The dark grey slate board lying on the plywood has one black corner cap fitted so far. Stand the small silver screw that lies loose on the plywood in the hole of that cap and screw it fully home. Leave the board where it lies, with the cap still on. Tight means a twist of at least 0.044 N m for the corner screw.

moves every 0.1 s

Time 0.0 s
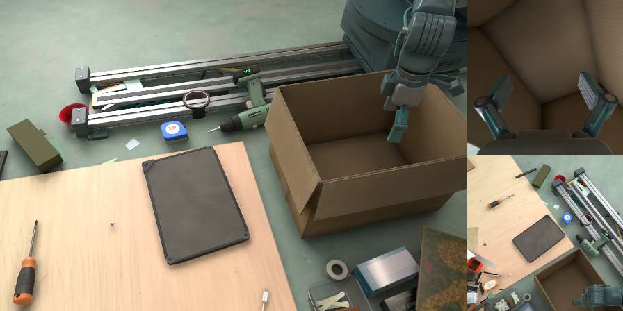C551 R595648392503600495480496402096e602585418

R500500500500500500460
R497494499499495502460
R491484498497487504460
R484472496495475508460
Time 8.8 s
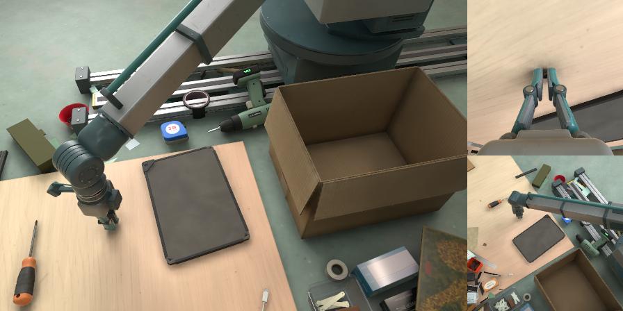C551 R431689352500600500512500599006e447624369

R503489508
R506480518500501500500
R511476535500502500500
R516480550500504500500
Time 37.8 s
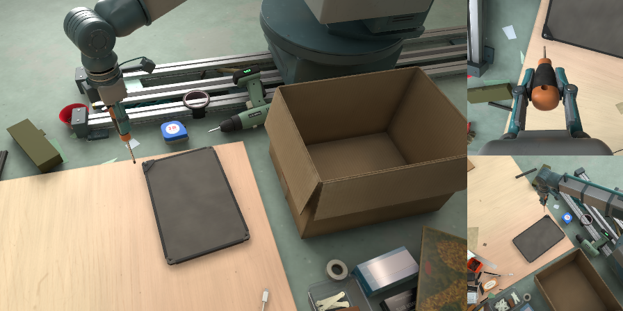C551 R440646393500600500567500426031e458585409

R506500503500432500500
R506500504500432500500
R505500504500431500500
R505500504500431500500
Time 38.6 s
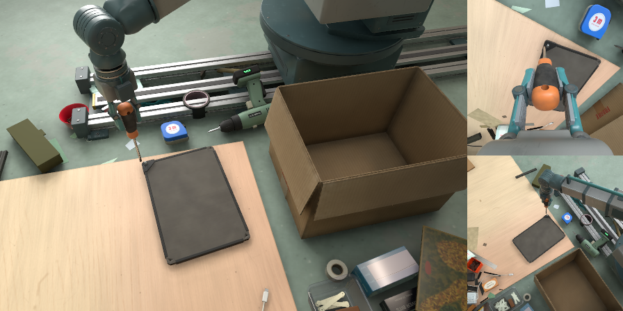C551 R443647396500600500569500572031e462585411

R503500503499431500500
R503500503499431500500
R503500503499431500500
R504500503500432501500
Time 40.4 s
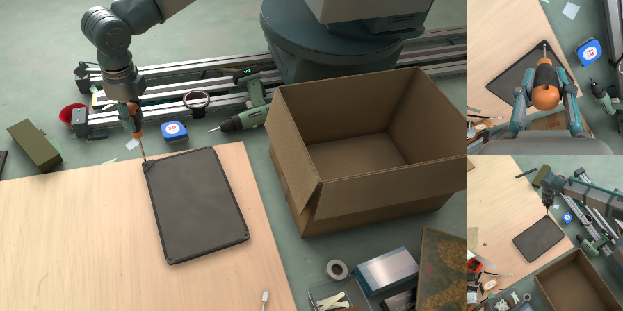C551 R446648397500600500535500594031e464586413

R501506499500571500500
R501506499500571500500
R500506499500571499500
R500506499500571499500
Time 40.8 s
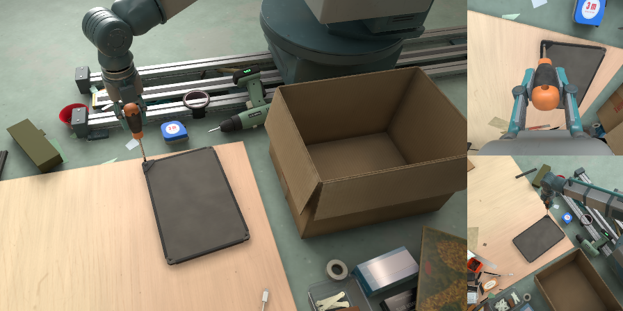C551 R446648397500600500593500537031e465586412

R500506499500571499500
R500506498500571500500
R499506498500571500500
R499506499500571499500
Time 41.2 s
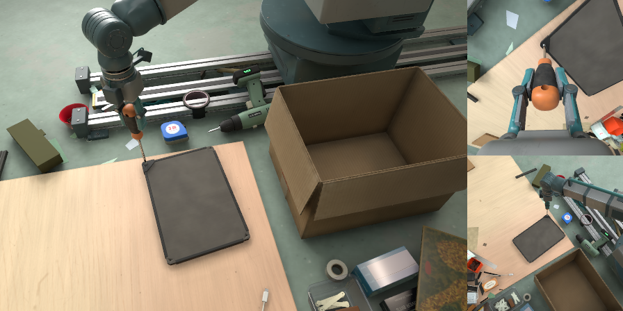C551 R446649396500600500590500456031e465586412

R498506499500571499500
R499506500500571499500
R499506500500571500500
R499506500500571500500
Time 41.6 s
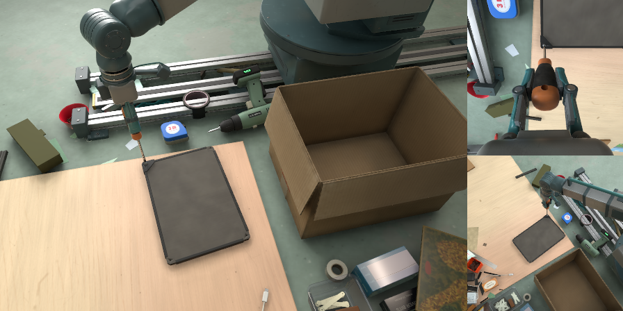C551 R445649396500600500527500404031e464587412

R499506500500571500500
R498506500500571499500
R498506501500571499500
R499506501500571499500
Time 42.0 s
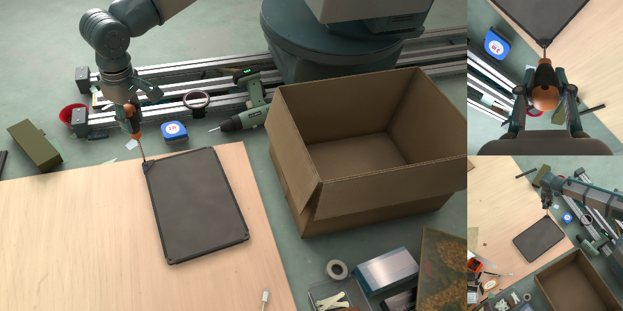C551 R445649396500600500447500415031e463587412

R500506501500571500500
R500506501500571500500
R500506502500571500500
R500506502500571500500
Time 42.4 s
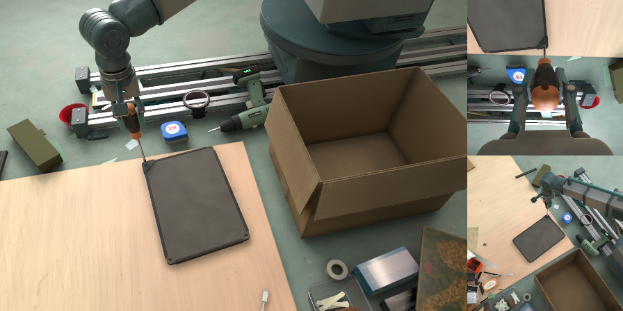C551 R445649396500600500402500482031e463587412

R500506501500571500500
R501506501500567500500
R500506501500548500500
hold
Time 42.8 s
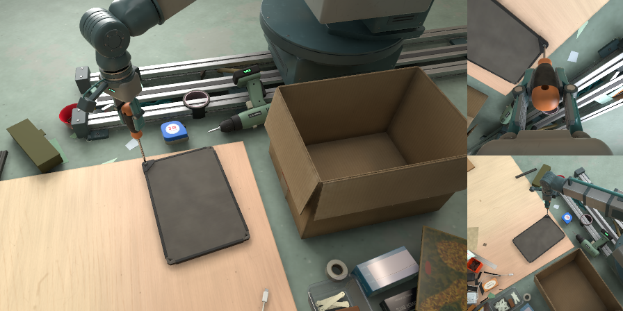C551 R445649397500600500417500555031e464587412

R500506500500509500500
hold
hold
R500502500
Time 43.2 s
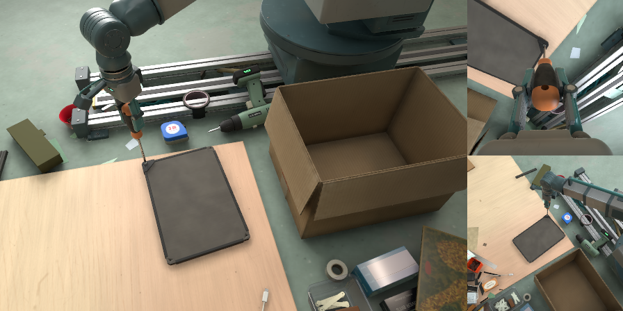C551 R445649397500600500421500561031e464587412

R500498500500497500500
R500497500500478500500
R499497499500455500500
R499499499500439500500
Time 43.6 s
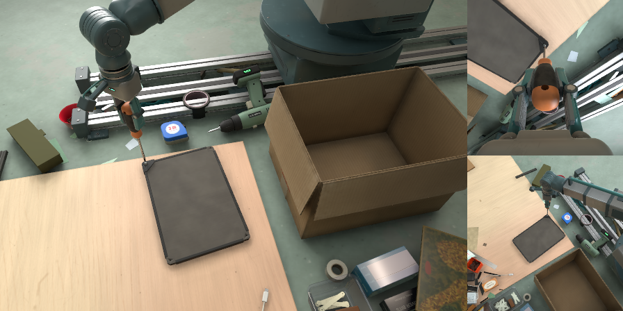C551 R445648397500600500409500542031e464586412

R499500498500433500500
R500500499500431500500
R501499499500431500500
R501499499500431500500
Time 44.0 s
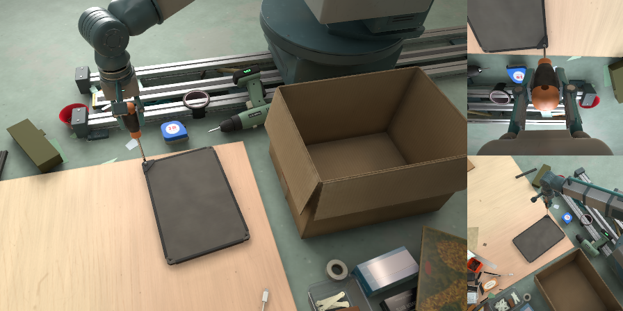C551 R445648396500600500407500462031e463586412

R501500499500431500500
R501500499500431500500
R501500499500431500500
R501500499500431500500
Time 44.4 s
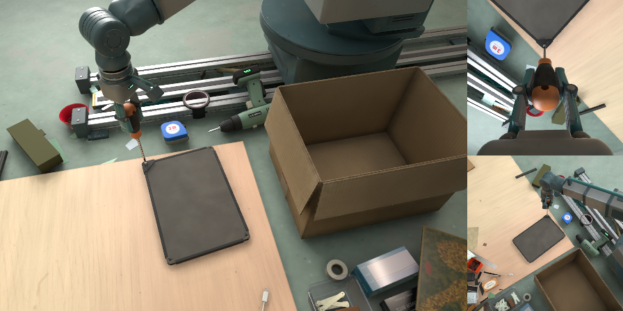C551 R445648396500600500465500406031e464586412

R501500500500431500500
R501500500500431500500
R501500500500431500500
R501500500500431500500
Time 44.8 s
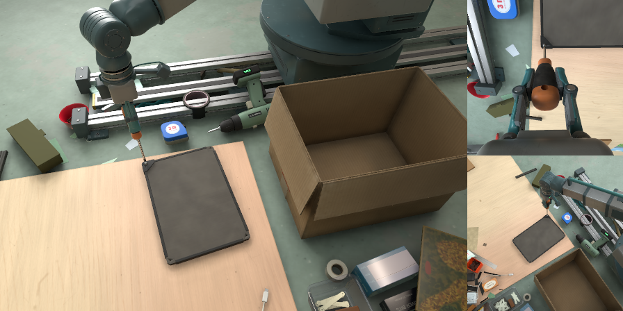C551 R445648396500600500546500411031e464586412

R501500501500431500500
R501500502500431500500
R501500502500431500500
R500500501500430500500
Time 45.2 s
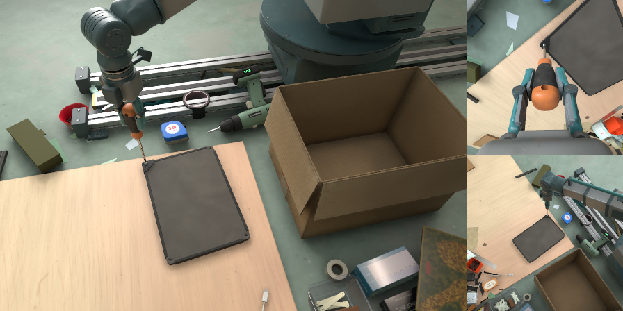C551 R446648396500600500597500474031e464586412

R500500501500430500500
R499500501500431500500
R500500501499431500500
R499500501499431500500
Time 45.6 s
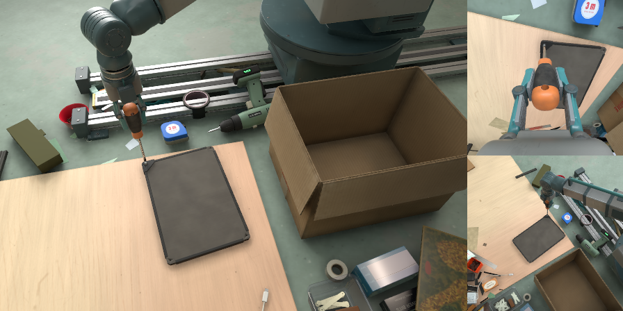C551 R446648397500600500584500554031e464586412

R499499501500431500500
R499499501500431501500
R499500501500435501500
R500504500500454500500
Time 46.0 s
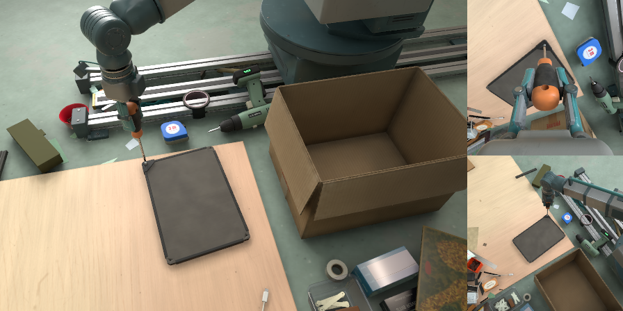C551 R445648397500600500517500599031e464586413

R500508500500479500500
R500508500500514500500
R501506500500541500500
R501506499500558500500
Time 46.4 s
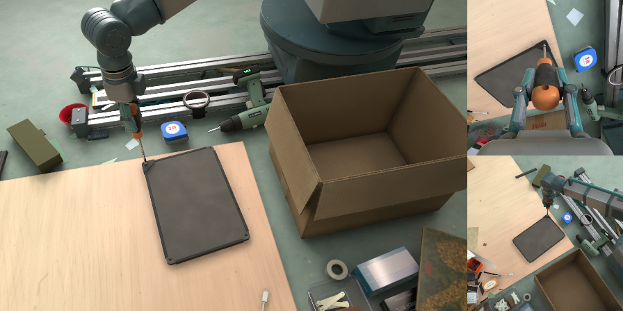C551 R445649397500600500516500599031e464587413

R501506499500564500500
R501506499500566500500
R500506499500566500500
R500506499500566500500
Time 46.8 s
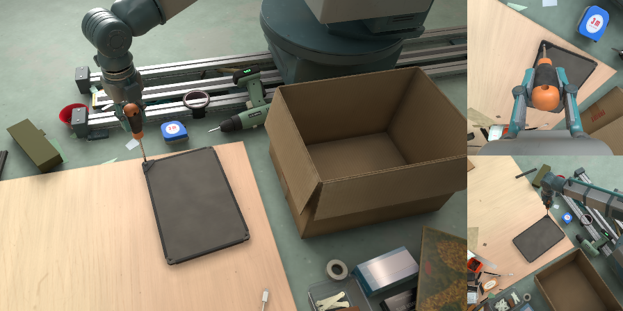C551 R446649397500600500580500560031e464587412

R500506499500566500500
R500506499500566500500
R500506499500566500500
R499506499500566500500
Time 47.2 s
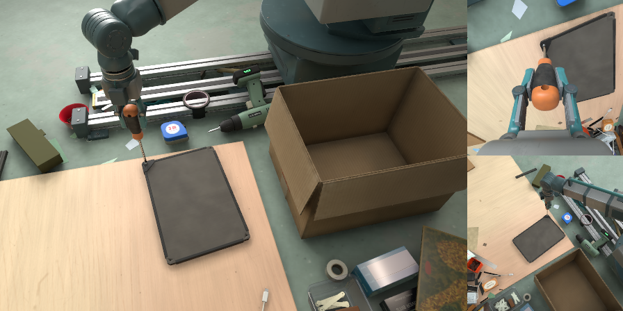C551 R446649396500600500599500488031e464587412

R499506499500567500500
R499506499500567500500
R499506499500566500500
R498506499500566500500
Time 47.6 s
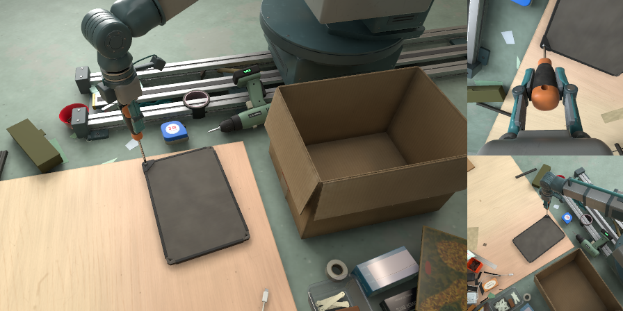C551 R446649396500600499562499421031e464587412

R498506500500566500500
R498506500500566500500
R499506500500566500500
R499506500500566500500
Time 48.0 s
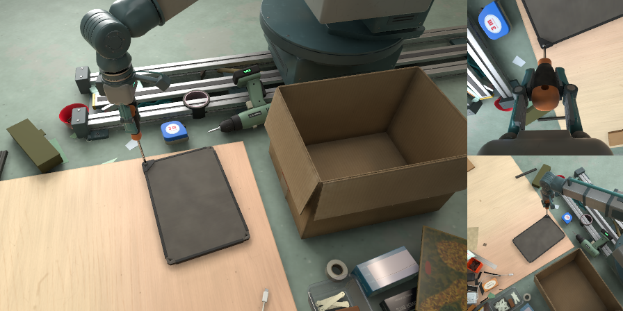C551 R445649396500600499490499401031e464587412

R499506501500566500500
R499506501500566499500
R499506501500567499500
R499506501500567499500
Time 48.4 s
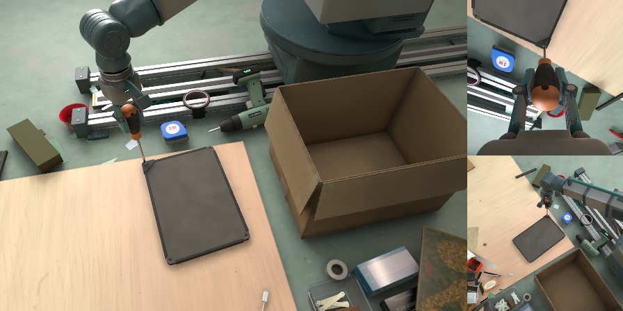C551 R445649396500600499423500436031e463587412

R500506501500566500500
R500506501500566500500
R500506501500566500500
R500506501500566499500
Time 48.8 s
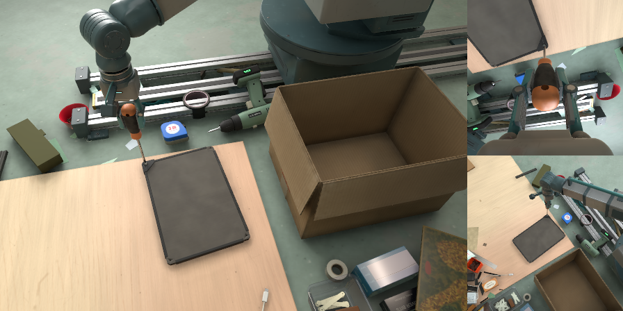C551 R445649396500600500400500509031e464587412

R501506501500563499500
R501506501500545500500
R501506501500524500500
hold
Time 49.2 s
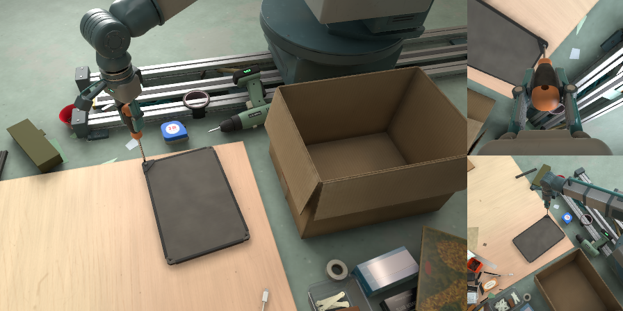C551 R445649397500600500420500561031e464587412

R500506500
hold
hold
R500502500
R500498500500498500500
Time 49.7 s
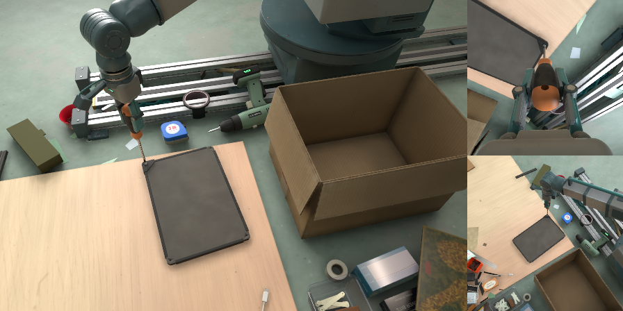C551 R445649397500600500421500562031e464587412

R500497500500478500500
R500497499500456500500
R500499499500438500500
R500500498500433500500
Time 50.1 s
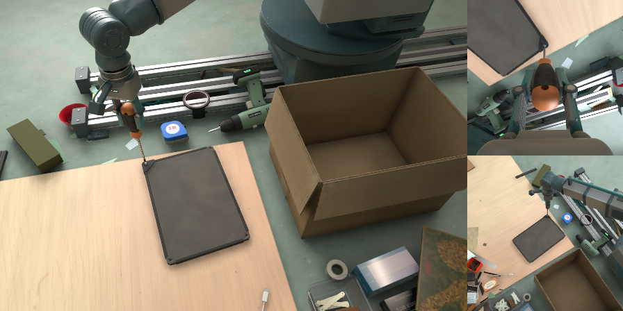C551 R445649397500600500401500514031e464586412

R500500498500431500500
R500500498500431500500
R500500499500431500500
R501500499500431500500
